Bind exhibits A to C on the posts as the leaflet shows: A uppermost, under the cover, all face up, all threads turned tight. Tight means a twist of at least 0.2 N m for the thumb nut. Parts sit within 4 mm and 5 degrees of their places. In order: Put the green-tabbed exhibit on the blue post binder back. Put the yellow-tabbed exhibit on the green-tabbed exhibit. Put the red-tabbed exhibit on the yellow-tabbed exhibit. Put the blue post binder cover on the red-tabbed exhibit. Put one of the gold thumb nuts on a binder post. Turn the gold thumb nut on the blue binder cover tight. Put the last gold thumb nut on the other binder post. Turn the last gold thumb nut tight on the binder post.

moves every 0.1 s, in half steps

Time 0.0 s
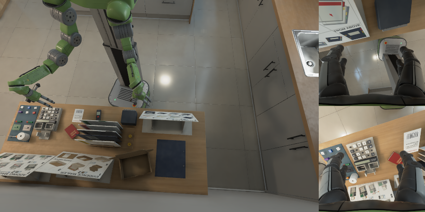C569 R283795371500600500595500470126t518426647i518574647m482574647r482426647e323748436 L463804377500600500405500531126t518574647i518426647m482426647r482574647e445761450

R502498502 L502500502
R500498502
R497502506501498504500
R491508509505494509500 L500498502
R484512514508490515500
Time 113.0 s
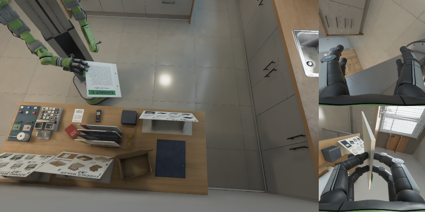C569 R383744407596524485527405515000t519487643i518504641m482503641r482487643e274762466 L321876579465557574530582451126t519574647i518426646m482426647r482574647e328775570

B565541486
B565541485
B565542485
B566541485
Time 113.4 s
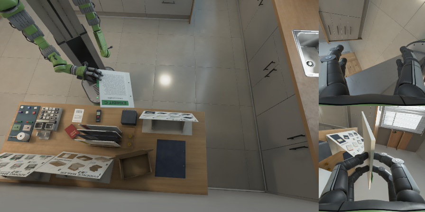C569 R407744390595524481527405514000t519487643i518504641m482503641r482487643e301762454 L353876564468557576528582450126t519574647i518426646m482426647r482574647e360775555

B566542485
B566542485
B566542485
B566541485
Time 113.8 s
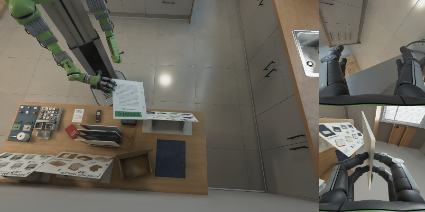C569 R431744372594524477528405513000t519487643i518504641m482503641r482487643e328762440 L385876548472557577526582449126t519574647i518426646m482426647r482574647e391775538

B565541486
B564541486
B563540486
B562539486
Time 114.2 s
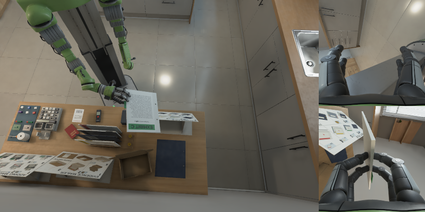C569 R451744355593524474528405512000t519487643i518504641m482503641r482487643e354762425 L411876533475557578524582448126t519574647i518426646m482426647r482574647e420775521

B560538486
B558537487
B556536487
B554534488
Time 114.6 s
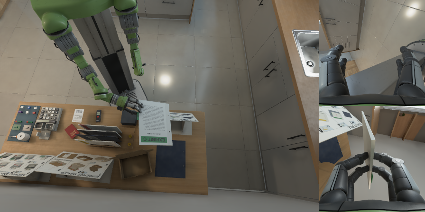C569 R474744334592525470529405511000t519487643i518504641m482503641r482487643e376762411 L442876514478557579521582447126t519574647i518426646m482426647r482574647e447775504

B552533488
B549531489
B547530490
Rt500519491i499468475m499467472r499534479 B544528490
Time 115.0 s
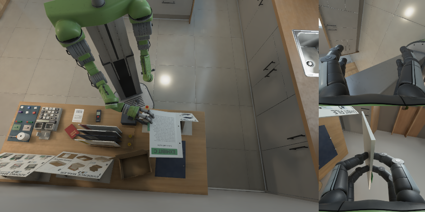C569 R490744318591525467529405510000t519487643i518504641m482503641r482487643e395762398 L464876499481557580520582446126t519574647i518426646m482426647r482574647e469775489

B541526491
B537524491
B535522492
B532520493
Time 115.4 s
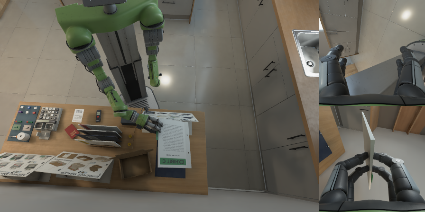C569 R501744307590525465529405509000t519487644i518503641m482503641r482487643e409762388 L479876488482557580518582446126t519574647i518426646m482426647r482574647e485775476

B528518494
B524516495
B520514495
B517511496
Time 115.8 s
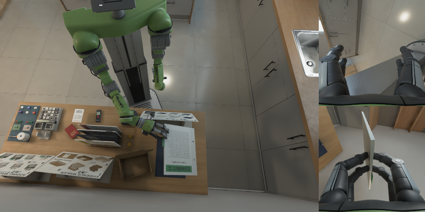C569 R510744297590525463530405509000t519487644i518503641m482503641r482487643e419762381 L492876478484557581517582445126t519574647i518426646m482426647r482574647e496775468

B513508497
B510506498
B506504499
hold
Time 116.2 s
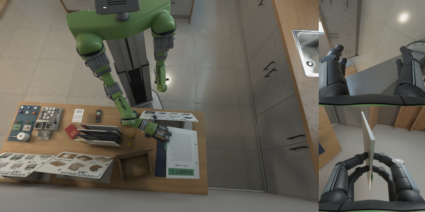C569 R514744294589524462530405508000t519487644i518503641m482503641r482487643e422762378 L496876475485557581517582445126t519574647i518426646m482426647r482574647e501775465

hold
hold
R495520503498500500500
R496548501500500502500
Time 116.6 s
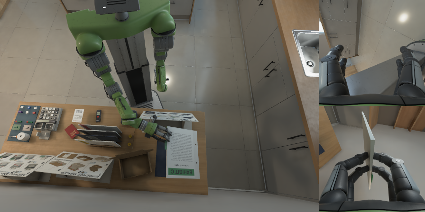C569 R513745294589525462530405509000t519487644i518503641m482503641r482487643e422762378 L496876475485557581517582445126t519574647i518426646m482426647r482574647e500775465

R494580499501502504500
R492598499501502506500
R492608501501502506500
R492608503501502506500
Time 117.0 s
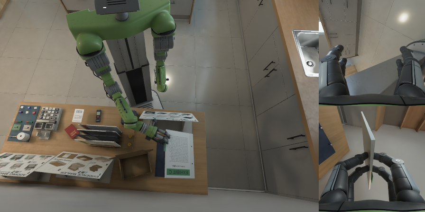C569 R512765293588530462534406506000t519487644i518503641m482503641r482487643e420767382 L496876475485557581517582445126t519574647i518426646m482426647r482574647e500775464

R492608503499502506500
R492610503499502506500
R492608501501502506500
R492606501501502506500
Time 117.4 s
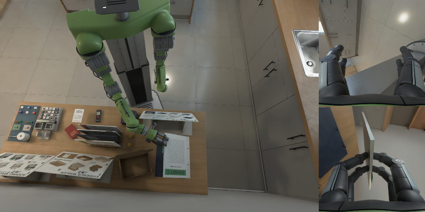C569 R511789294585535461540408505000t519487644i518503641m482503641r482487643e419771384 L496876475485557581517582445126t519574647i518426646m482426647r482574647e500775465

R494592501
R496578501
R498558502500502500500
R498540502
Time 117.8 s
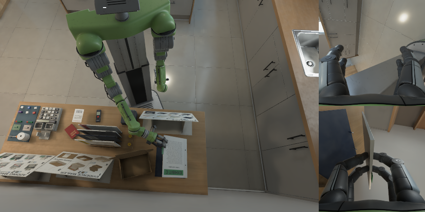C569 R510806293584537461541409504000t519487644i518503641m482503641r482487643e419774384 L496876475485557581517582445126t519574647i518426646m482426647r482574647e500775465

R498518502
hold
hold
hold
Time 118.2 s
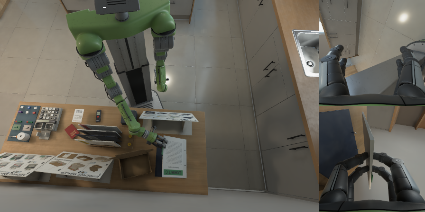C569 R510809293584537461542409503000t519487644i518503641m482503641r482487643e419775384 L496876475485557581517582445126t519574647i518426646m482426647r482574647e500775464

R500498502
R500502502
R498512502498500500500
R497524504
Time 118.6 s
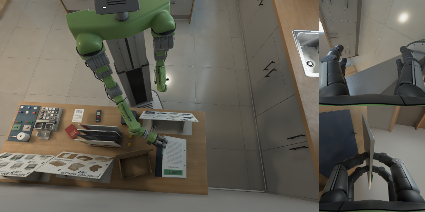C569 R510810293584537461542409504000t519487644i518503641m482503641r482487643e419775384 L496876475485557581517582445126t519574647i518426646m482426647r482574647e500775464

R497536504496502501500
R497538504
R498530502
R496522501500500498500
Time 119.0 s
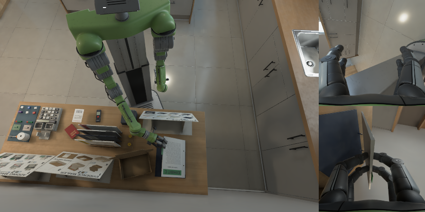C569 R510817294583538460543410504000t519487644i518503641m482503641r482487643e419776384 L496876475485557581517582445126t519574647i518426646m482426647r482574647e500775464

R490524501501502496500
R483530504503502494500
R479536503505504495500
R477540503508504497500
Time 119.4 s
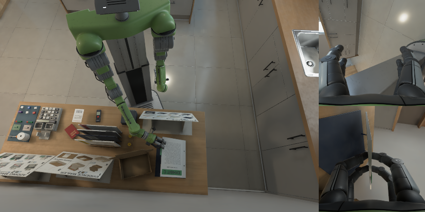C569 R508823294584537459541409502000t519487644i518503641m482503641r482487643e419777383 L496876475485557581517582445126t519574647i518426646m482426647r482574647e500775464

R480542501510506503500t500520490i499470475m499469473r499535478
R484540500511506508500
R486540502513504510500t500521490i499471477m499470475r499535477
R490540503513504510500i499472478m499471476r499536476
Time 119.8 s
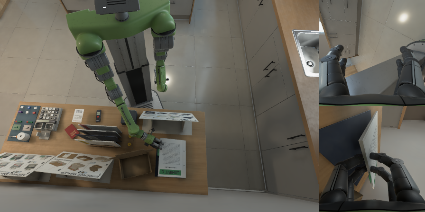C569 R504833294581543460544411491000t519486645i518501640m482501639r482486644e419777382 L496876475485557581517582445126t519574647i518426646m482426647r482574647e500775464

R494540501510504512500
R496538501510502514500t500523488i499473479m499471476r499537475
R496534499508502511500
R498534500509502509500
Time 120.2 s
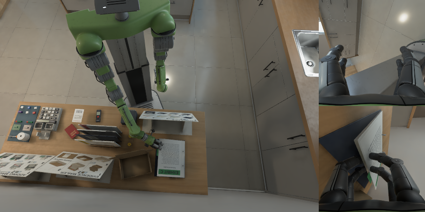C569 R503840294577551462550414485000t519485645i518501639m482501639r482485644e421777379 L496876475485557581517582445126t519574647i518426646m482426647r482574647e500775464

R500528500507502509500t500524487i499473480m499472478r499538474
R500518500505500507500i499474481m499472479r499539473
hold
hold
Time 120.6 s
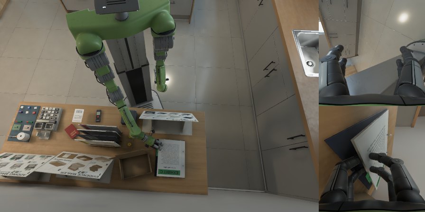C569 R502845294575555463552416482001t519484646i518501639m482501639r482484645e422776377 L496876475485557581517582445126t519574647i518426646m482426647r482574647e500775464

Rt500525486i499474482m499473480r499540472
hold
R502504500505500509500
R502506500508500515500
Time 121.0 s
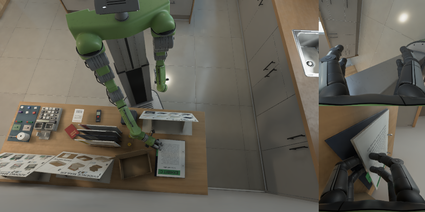C569 R502845294575556463552417481001t519484646i518501639m482501639r482484645e422776377 L496876475485557581517582445126t519574647i518426646m482426647r482574647e500775464

R500506502511502522500t500526486i499475483m499473481r499540471
R500506502513502524500
R500508502513500520500t500514494i499486493m499485492r499523488
R498510502510500516500t500501500i500499501m500499501r500500501
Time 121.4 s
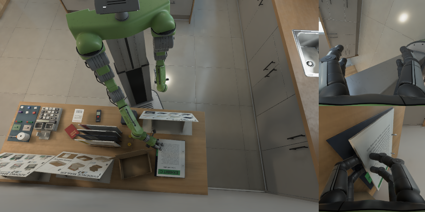C569 R502845294568565466561424476004t519482646i518502638m482502638r482484645e424774376 L496876475485557581517582445126t519574647i518426646m482426647r482574647e500775464

Rt500500499i500500501m500500501r500499500
Rt500501499i500501501m500501501r500499500
Rt500502498i500501500m500501500r500499499
Rt500502499i500501500m500501500
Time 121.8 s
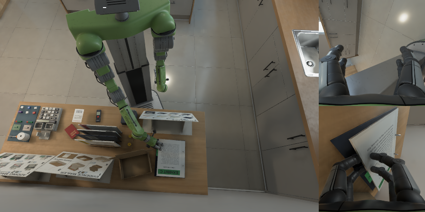C569 R502847294566568467563427475009t519478646i518503639m482503639r482481646e424773375 L496876475485557581517582445126t519574647i518426646m482426647r482574647e500775464

Rt500501499i500502500m500503500r500498499
R496498501i500502500
R489498505t500499499i500511503m500510503r500497500
R482498510t500497500i500514505m500513505r500498501
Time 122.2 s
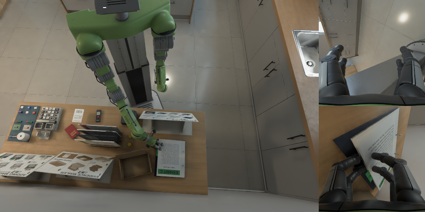C569 R501847295565569468564428474016t519477646i518509641m482509641r482479645e424773376 L496876475485557581517582445126t519574647i518426646m482426647r482574647e500775464

R476496513i500514506m500513506r500498502
R469496516t500498501i500510504m500510504r500498501
R463494519m500507502
R459490520t499500500i500504501m500504501
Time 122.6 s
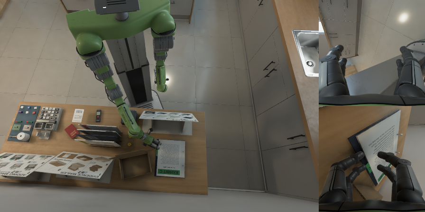C569 R495846297565569468564427474030t519475647i518521646m482521645r482477647e420774381 L496876475485557581517582445126t519574647i518426646m482426647r482574647e500775464

R459482520t500502500
R461464519t500502500
R469442516t500505500i500498501m500498501r500503500
R479416507t500508498i500488497m500489497r500512497
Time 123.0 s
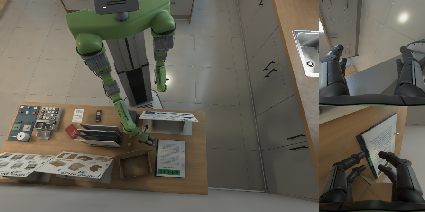C569 R487839301565569468564428474030t519477647i518523646m482522646r482477646e415774389 L496876475485557581517582445126t519574647i518426646m482426647r482574647e500775464

R490396497t500502500i500499500m500499500r500502500
R498390488t500507498i500490497m500491497r500509497e500470500 Le500502500
R503412490506494503500t500514495i500482493m500481493r500518493
R505450505515486510500t500502501i500498501m500498501r500502501
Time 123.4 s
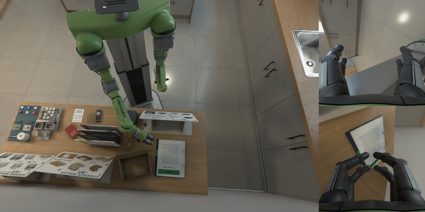C569 R486817301565571471566429474001t518490643i518507642m482507642r482493642e415769390 L496876475485557581517582445126t519574647i518426646m482426647r482574647e500775465

R505486519522480515500t500502500i500497500m500497500r500503500
R504510529523478519500t500511496i500485493m500484493r500516493
R504514531525478522500t500498502i500505503m500505503r500495503
R502504529525480524500t500494503i500509504
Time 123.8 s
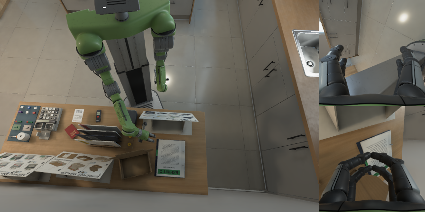C569 R487818307557582493578444474001t518490645i518507644m482508644r482492644e418765382 L496876475485557581517582445126t519574647i518426646m482426647r482574647e500775465

R506474513521488523500r500491503
R516438490514500518500
R520410471507512511500
R522400461499520504500m500501500
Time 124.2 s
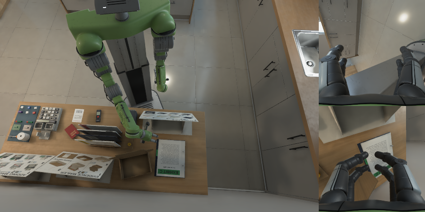C569 R489805304547588498583455467014t518485647i518514646m482515647r482485646e423758374 L496876475485557581517582445126t519574647i518426646m482426647r482574647e500775465

R520402456494526497500
R519402454491530491500
R512402455490530486500
R508400455490530486500
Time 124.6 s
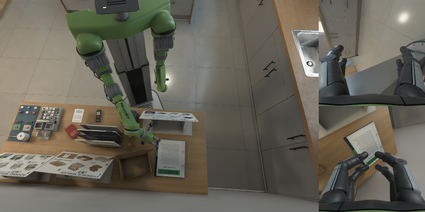C569 R493787295550585485573449456014t518485647i518515646m482515647r482485646e426752371 L496876475485557581517582445126t519574647i518426646m482426647r482574647e500775465

R501402454490530486500
R497402453490530484500
R489404452490530484500
R483406451490530484500
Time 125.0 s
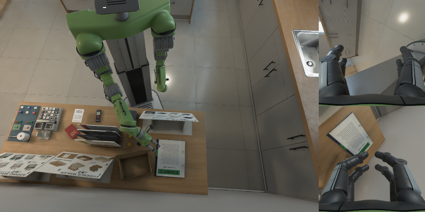C569 R492764283554577466554437444014t518485647i518515646m482515647r482485646e426748368 L496876475485557581517582445126t519574647i518426646m482426647r482574647e500775465

R475408450490530486500
R467410449490532486500
R457416449492532489500
R449422448491530491500
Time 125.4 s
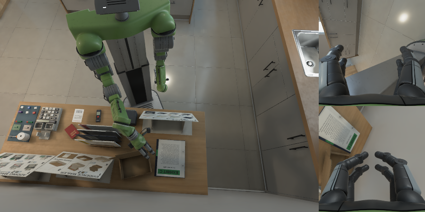C569 R484746272551570449535429438014t518485647i518515646m482515647r482485646e426743365 L496876475485557581517582445126t519574647i518426646m482426647r482574647e500775465

R439430445493532495500
R433438446494532497500e498478473
R425446447496532501500e497486465
R418456448497530504500e495484463
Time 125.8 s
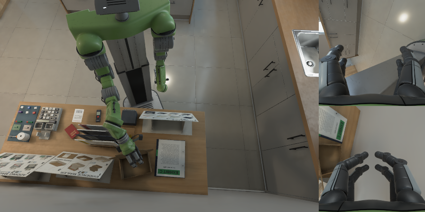C569 R471735261541567438521427435014t518485647i518515646m482515647r482485646e425738359 L496876475485557581517582445126t519574647i518426646m482426647r482574647e500775465

R412466451501530508500e493478467
R405478454505530511500e491474466
R403490460508530513500
R400502466512528516500
